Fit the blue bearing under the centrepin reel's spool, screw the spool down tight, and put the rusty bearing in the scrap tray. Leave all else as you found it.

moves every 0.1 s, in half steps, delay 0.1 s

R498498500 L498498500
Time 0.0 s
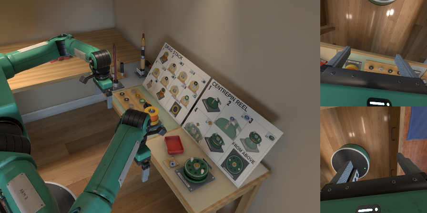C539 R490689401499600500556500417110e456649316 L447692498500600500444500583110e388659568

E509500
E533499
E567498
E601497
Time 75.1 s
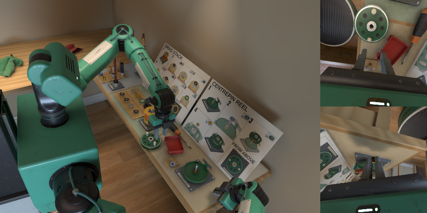C539 R569727404467577555437526427008e543659296 L519715462499600500586500551034e470631536

L578498423e579508426
L580500424e573510424
L580498424e571516419
L580500424e564520419
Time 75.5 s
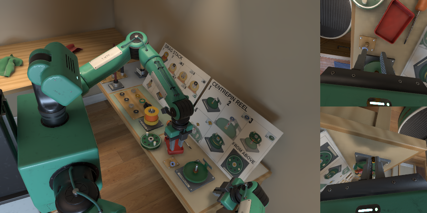C539 R569727404467577555437526426008e543659296 L533715448499600500586500551034e483632524

L577498427e559520418
L571498434e549518423
L559500445e540518433
L538508466
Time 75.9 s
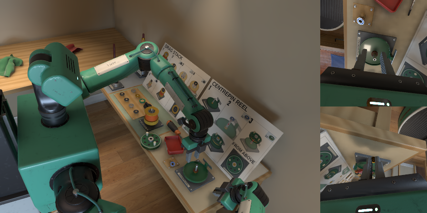C539 R569727404467576555437526427008e543659296 L550715431499600500586501551034e497636504

L517514484
L503512497
hold
hold
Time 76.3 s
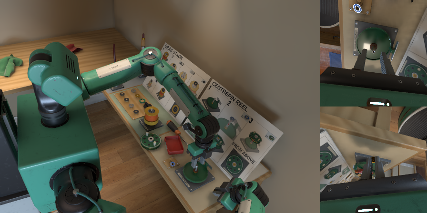C539 R569727404467577555437526426008e543659296 L553718429500600500586500551034e498638501

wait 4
L497498503
hold
hold
hold
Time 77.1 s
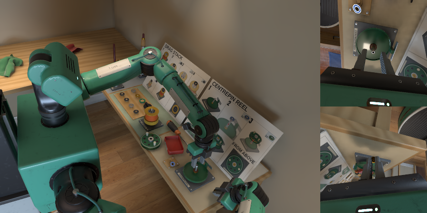C539 R569727404467577555437526427008e543659296 L553718429500600500586500551034e498638502

L498508501
L498518501
L496534501
L496544501
L496540501
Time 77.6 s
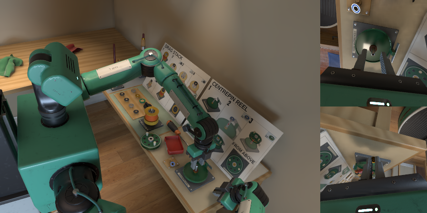C539 R569727404467577555437526427008e543659296 L553723429500600500586500551034e499642502

L499526502e506516494
L498510499e504506493
L498502499e501502496
L498498501
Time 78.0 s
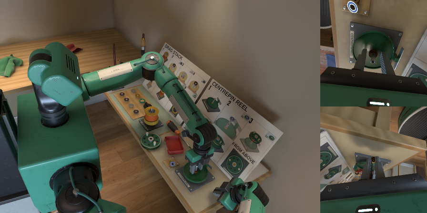C539 R569727404467577555437526427008e543659296 L553728429500600500586500551034e500643501

hold
hold
L498498501500498500467
hold
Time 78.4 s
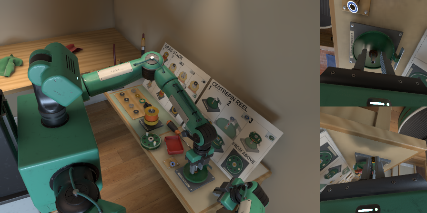C539 R569727404467577555437526427008e543659296 L553728429500600500586500551033e500643501

hold
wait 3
L498490499
L498482499
L498470501
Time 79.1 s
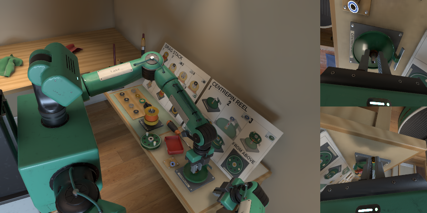C539 R569727404467577555437526427008e543659296 L553727429500600500585500552021e500642501

L498460501
L498454501
L497456503
L493462515e490480512
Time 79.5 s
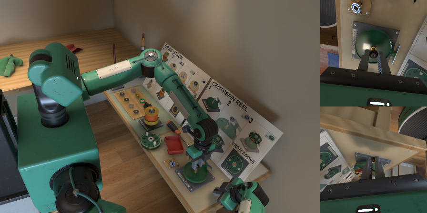C539 R569727404467576555437526427008e543659296 L553719429500600500585500552021e498639502

L490468533e484480524
L484480560e473486548
L478494585e465498565
L475508595e459504573
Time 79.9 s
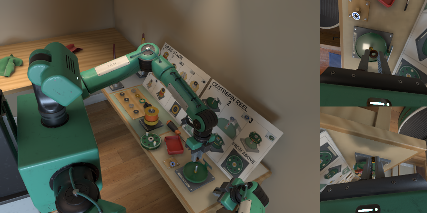C539 R569727404467576555437526427008e543659296 L551714438500600500585500552021e493635511

L476522591e464512564
L483548568500502500500e478528545
L489574543e494544525
L494584521e506546508
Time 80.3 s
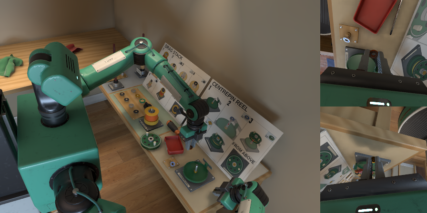C539 R569727404467577555437526427008e543659296 L547721454500600500586500551021e487640522

L498578508
L498556499
L498532499
L498512501
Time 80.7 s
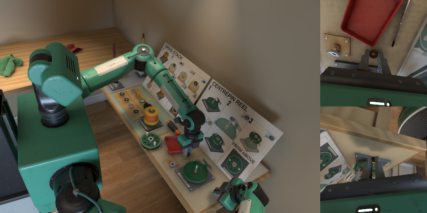C539 R569727404467576555437526427008e543659296 L547735456500600500586500551021e489646521

L498502501500500500512
hold
hold
hold
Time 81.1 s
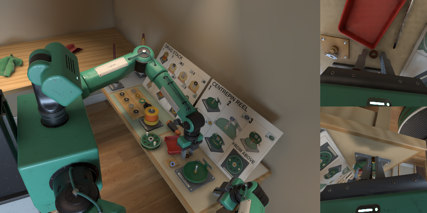C539 R569727404467577555437526427008e543659296 L547737456500600500586500551033e489647521

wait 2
L498494501
L498488501
L498478501
L496470499
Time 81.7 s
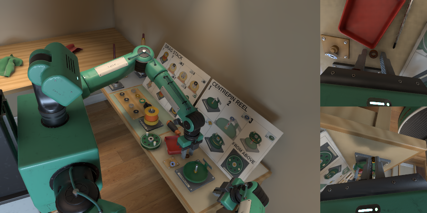C539 R569727404467576555437526427008e543659296 L547736456500600500586500551033e489647522

L490468493506502502500
L481470486515506505500
L469480472526512510500e534468437
L456490459536516517500e547468410
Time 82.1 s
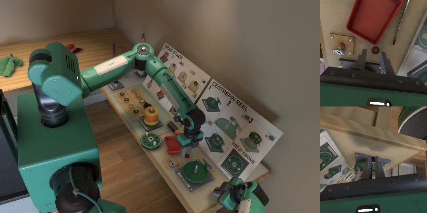C539 R569727404467577555437526427008e543659296 L545730455498600505587499550033e489643519

L447494448546520520500e554474385
L445494448550520522500e552482372
L450494453546518520500
L459494462537516516500
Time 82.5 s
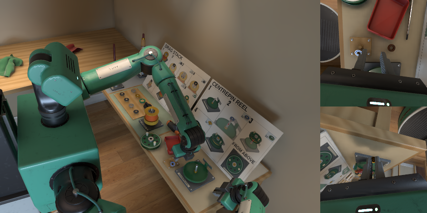C539 R569727404467576555437526427008e543659296 L535729445488593535593498537033e499636498

L472500475524510510500
L483506486513506506500
hold
L498502501
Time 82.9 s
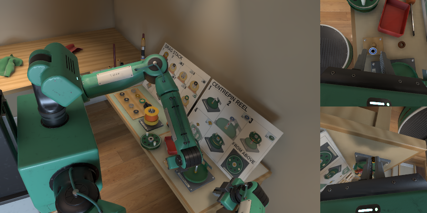C539 R569727404467577555437526426008e543659296 L529729439484582554596500529033e504637483

hold
hold
hold
L496506505500502500500
L495514511500506500500
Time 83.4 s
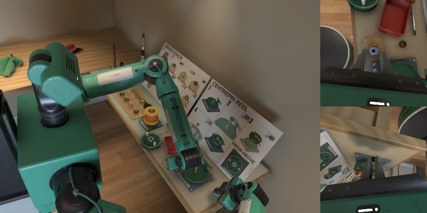C539 R569727404467576555437526427008e543659296 L529730439484583554596500529033e504637483

L494518513
L494516513
L495510509
hold
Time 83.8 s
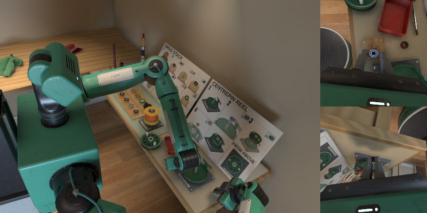C539 R569727404467577555437526427008e543659296 L529733441485582555596500526033e504639484

hold
L498498499500500500467
hold
hold
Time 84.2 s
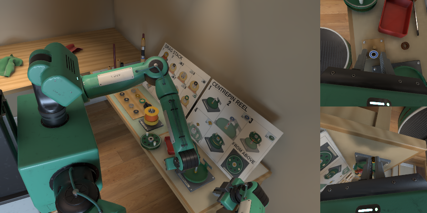C539 R569727404467577555437526427008e543659296 L529734441485582555596500526021e504639484

hold
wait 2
L498488501
L498472501
L498446501e491464503
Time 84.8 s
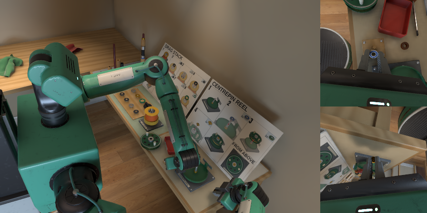C539 R569727404467576555437526427008e543659296 L529731441485582555596500526021e504638485

L500424500498500499500e486452506
L507416496494498498500e481450515
L516426490487496496500
L537452482474494490500
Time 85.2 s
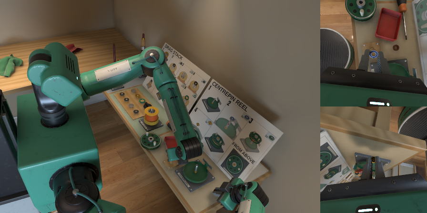C539 R569727404467576555437526427008e543659296 L530718441486584552596500527021e501630486

L556480473460492486500
L571498467451488483500
L576502463447488482500
L569504465451490481500e498542541
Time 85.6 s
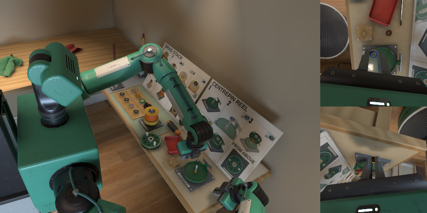C539 R569727404467577555437526427008e543659296 L544714433493598520594500535021e499633497

L554510473461492484500e499538531
L532518483476494490500e500532519
L513522491487498496500
L501516496
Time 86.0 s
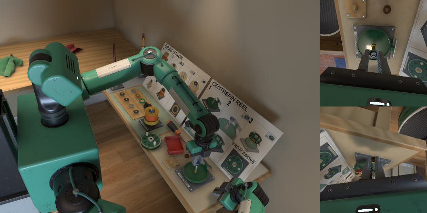C539 R569727404467577555437526427008e543659296 L553717429500600500592500539021e498639502

hold
hold
hold
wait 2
L499502502
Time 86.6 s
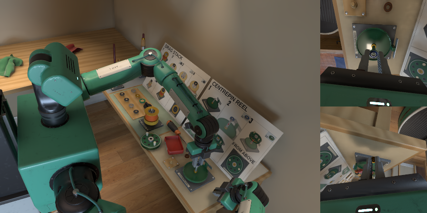C539 R569727404467577555437526427008e543659296 L553718429500600500592500539021e498640502

L499506502501496498500
L498506499501482498500
L498502499500468500500
L498502499500462500500
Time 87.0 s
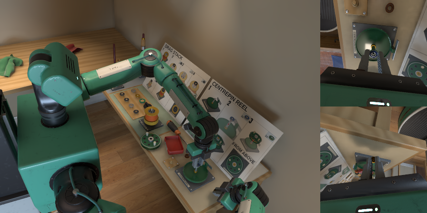C539 R569727404467577555437526427008e543659296 L553719429500600500587500549021e499640502

L498504499498460499500e501498496
L498504499498460499500
L498502499498462499500
L498504501501476498500
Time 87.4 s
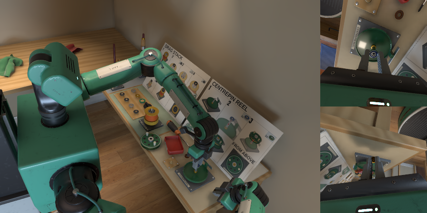C539 R569727404467577555437526427008e543659296 L553720429500600500570500572021e499639501

L499506502501490498500
L500508500
L498508499500502500500
L498506499500516500500
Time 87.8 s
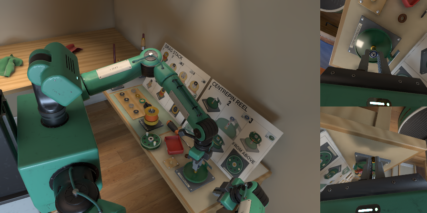C539 R569727404467577555437526427008e543659296 L553722429500600501567499574021e499640501

L498504499498532499500e502508501
L498502499498540499500
L500502500500542500500
L500502500500542500500
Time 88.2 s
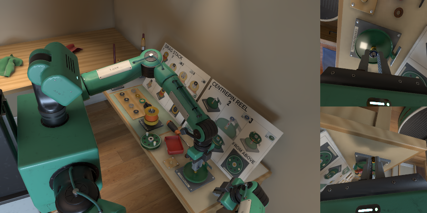C539 R569727404467577555437526427008e543659296 L553723429500600500583500556021e499641501

L498502499500542500500
L498502499498542499500
L498504499498538499500e502508499
L500506500498524499500
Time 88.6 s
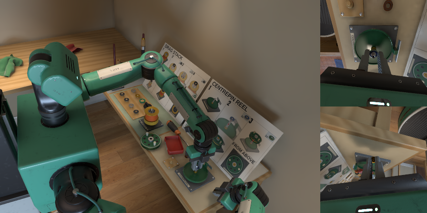C539 R569727404467577555437526427008e543659296 L553724429500600500596500529021e499643502

L498508499501510498500
L498510499
L498512499
L498510499
